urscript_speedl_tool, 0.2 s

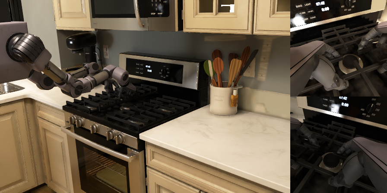R -155 558 1934, -32 90 30, 70 1 72, 64, tips 15 9 124, 24 88 125, 5 88 126, -12 43 56, -28 40 51. L -228 558 2004, 30 90 -32, -70 -2 -71, 64, tips 15 -10 125, 24 -90 127, 5 -88 126, -12 -43 55, -28 -40 51. Base. Camera 651, -1 28 96, 100 5 0

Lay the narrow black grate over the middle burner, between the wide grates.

speedl(in_tool([-0.020, 0.025, 0.004, 0.00, 0.00, 0.00]), a=5) # right
rq_move(123) # right
set_thumb([0.000, 0.000, 0.000]) # right
set_index([0.000, 0.000, 0.000]) # right
set_middle([0.000, 0.000, 0.000]) # right
set_ring([0.000, 0.000, 0.000]) # right
set_little([0.000, 0.000, 0.000]) # right
speedl(in_tool([0.003, -0.024, 0.017, -0.08, 0.01, -0.01]), a=5) # left
rq_move(125) # left
set_thumb([0.000, 0.000, 0.000]) # left
set_index([0.000, 0.000, 0.000]) # left
set_middle([0.000, 0.000, 0.000]) # left
set_ring([0.000, 0.000, 0.000]) # left
set_little([0.000, 0.000, 0.000]) # left
set_base([0.000, 0.002, 0.00])
